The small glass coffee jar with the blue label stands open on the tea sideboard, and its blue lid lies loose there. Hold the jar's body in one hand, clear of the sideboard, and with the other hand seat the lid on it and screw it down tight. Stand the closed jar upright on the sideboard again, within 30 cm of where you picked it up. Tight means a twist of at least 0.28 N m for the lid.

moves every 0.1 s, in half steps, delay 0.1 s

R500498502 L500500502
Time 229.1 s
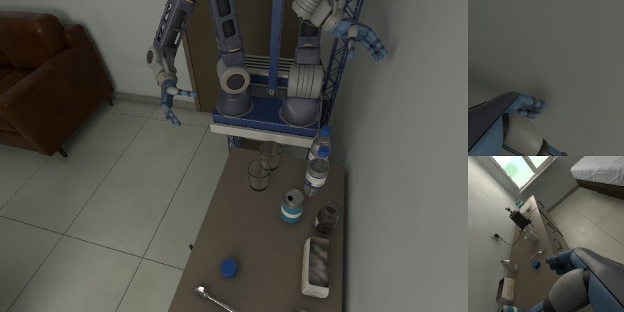C549 R456627412582514445444543429081t513490603i518589604m503590605r489590602e482550474 L584593416519546413405486472081t513510603i518411604m503411605r489410602e571583527

hold
Ri501500500r500491501
R502500500m501500500r500464495 L502498502
Ri502500500m502500500r502446473
Rr502457456
R500498502r502481461
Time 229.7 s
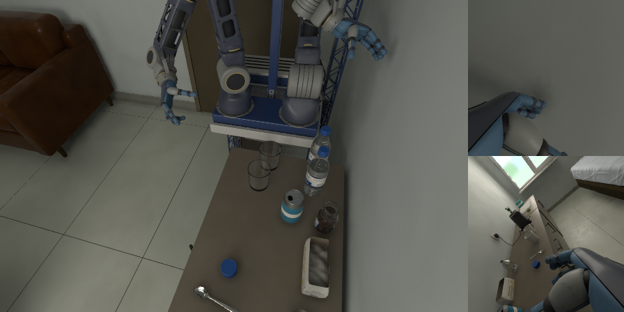C549 R456627412582514445444543429081t513490603i519589604m505590605r490543587e482550474 L584593416519546413405486472081t513510603i518411604m503411605r489410602e571583527

Rr501497479
hold
Rt500501500i500499500m500499500r500500497
R509498491502496502500t500511501i500492501m500489500
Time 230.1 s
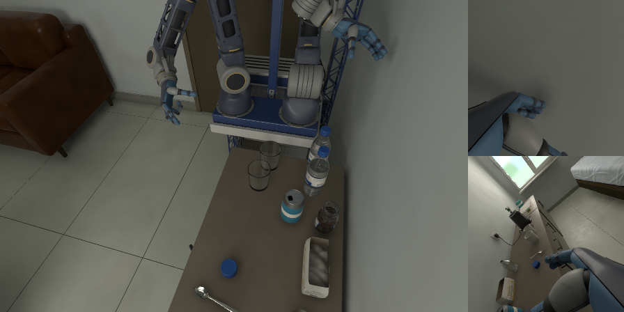C549 R456627412582514445444543429081t513489603i520589604m505590605r492533557e482550474 L584593416519546413405486472081t513510603i518411604m503411605r489410602e571583527

R520498471506490506500t500509501
R535498450509486511500t500507501i500493501m500495500
R550498433513482515500i500498500
R565500426515478517500t500508501i500496501m500497500r500500499
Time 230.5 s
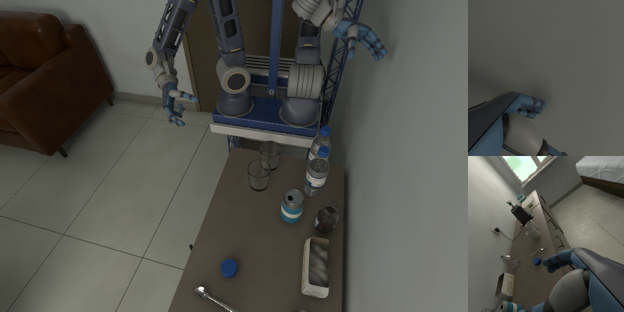C549 R460627406585520451447544427069t513499604i520581605m505580605r492534555e485550474 L584593416519546413405486472081t513510603i518411604m503411605r489410602e571583527

R579504425515476517500t500499500i500501500m500499500r501500500
R592514434513478517500t500506500i500497500m500496500r500500499
R603524448513478517500t500497500i500502500m500499500r500500501
R611532463515478515500t500505500i500499500m500496500r499500500
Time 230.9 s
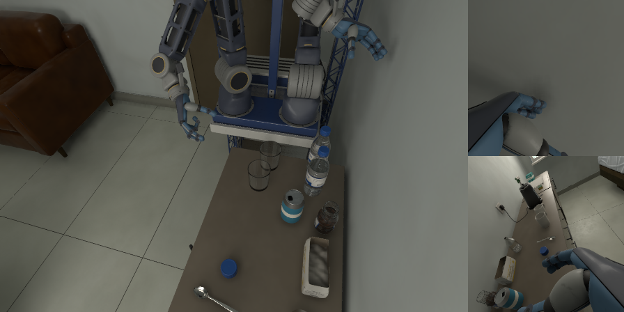C549 R479630390588537471455546423062t513503605i520578606m505578605r492534555e489550471 L584593416519546413405486472081t513510603i518411604m503411605r489410602e571583527

R612538473515478515500t500497500m500501500r500500501
R604536470513478517500t500498499i500499499
R595530460509478519500
R589526449503478520500
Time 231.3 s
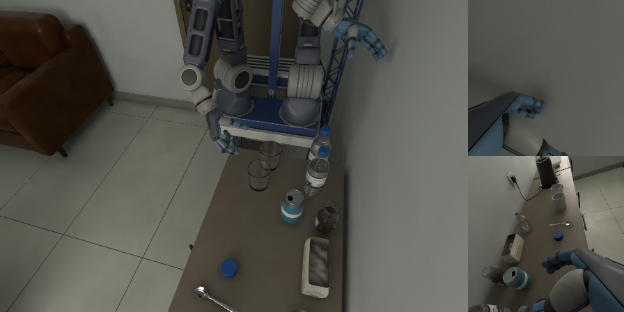C549 R502638383586550490463549421064t513501605i520578605m505578605r492534556e488550466 L584593416519546413405486472081t513510603i518411604m503411605r489410602e571583527

R587524447499478522500t500499500
R587526447493478524500
R587528449488476525500
R585530449482476525500
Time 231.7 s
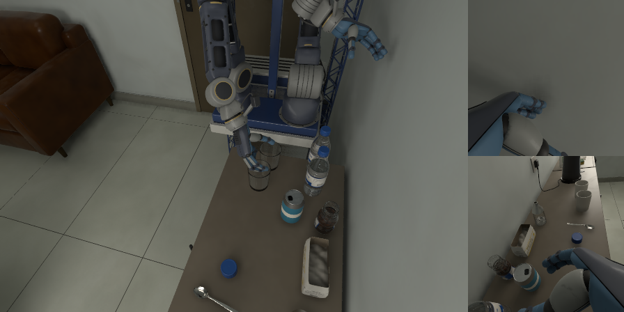C549 R521644371577563503469541414066t512500604i520578605m505579605r492534556e482553453 L584593416519546413405486472081t513510603i518411604m503411605r489410602e571583527

R585530449478476527500
R585532451476476527500
R587532451476476527500
R585532451476476527500
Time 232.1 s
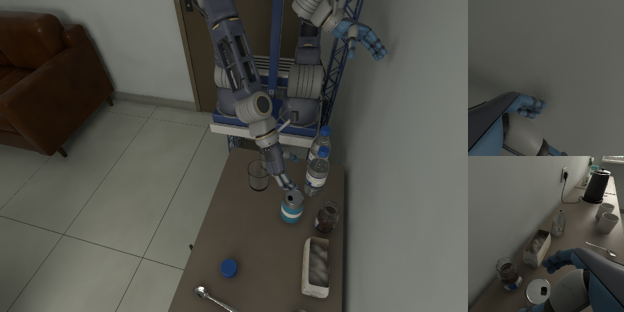C549 R536651362564576505478525406066t512500605i520578605m505579605r492534556e485558441 L584593416519546413405486472081t513510603i518411604m503411605r489410602e571583527

R587532451476476527500
R579530457478478525500
R566524466481482521500
R541514481487488513500
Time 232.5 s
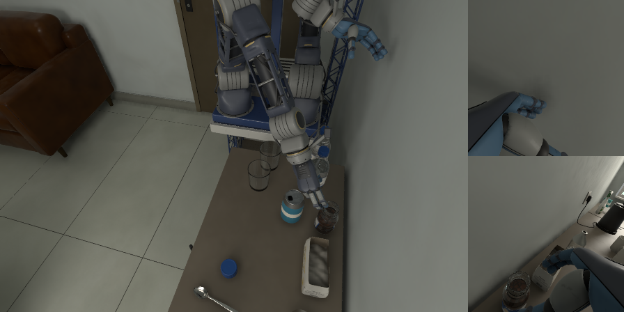C549 R555659350546589501494504400066t512500605i520578605m505579605r492534556e504565428 L584593416519546413405486472081t513510603i518411604m503411605r489410602e571583527

R518506493
hold
hold
hold
